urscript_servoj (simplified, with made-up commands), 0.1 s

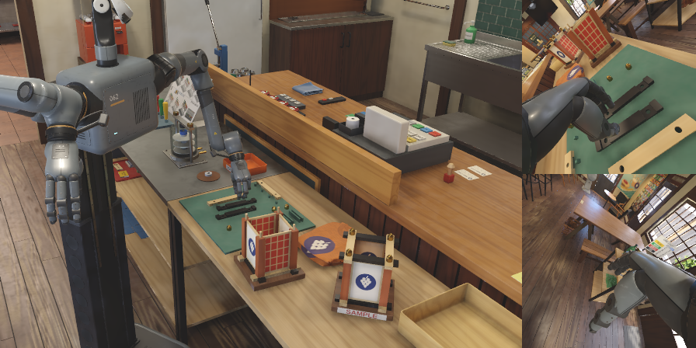R joints 74 133 -68 114 -94 71 -124, 416 -503 555, 0 0 -100, 64 -77 0, 96, tips 17 -13 122, 29 106 123, 6 107 125, -18 107 121. L joints -34 85 -41 96 25 21 21, 230 474 72, 0 0 -100, -81 58 0, 30, tips 16 -23 124, 26 -70 124, 6 -70 125, -13 -40 66. Torso joints 891. Base. Camera 1273 -1204 1149, -44 78 -45, 87 50 2
right: servoj([1.2875, 2.3178, -1.1862, 1.9965, -1.6353, 1.2431, -2.1630])
right: rq_move(0)
right: set_thumb([0.017, -0.013, 0.122])
right: set_index([0.029, 0.106, 0.123])
right: set_middle([0.006, 0.107, 0.125])
right: set_ring([-0.018, 0.107, 0.121])
left: servoj([-0.5870, 1.4798, -0.7176, 1.6727, 0.4290, 0.3730, 0.3639])
left: rq_move(174)
left: set_thumb([0.016, -0.023, 0.124])
left: set_index([0.026, -0.070, 0.124])
left: set_middle([0.006, -0.070, 0.125])
left: set_ring([-0.013, -0.040, 0.066])
set_torso([0.891])
set_base([0.000, 0.000, 0.0000])

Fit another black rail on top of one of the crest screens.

right: servoj([1.2865, 2.3144, -1.1862, 1.9940, -1.6370, 1.2431, -2.1623])
left: servoj([-0.5392, 1.4110, -0.7775, 1.5888, 0.4029, 0.3966, 0.3527])
left: rq_move(173)
left: set_ring([-0.013, -0.040, 0.065])
